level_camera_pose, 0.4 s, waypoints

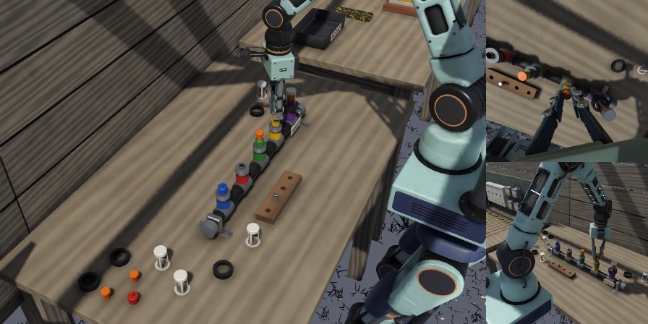R 81 863 1216, 0 100 0, -22 0 98, 19. Base. Camera 1004, -1 65 76, 100 1 0
R520716554500600500478500598019 B500500500

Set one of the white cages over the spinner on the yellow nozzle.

R520715554500600500478500598034
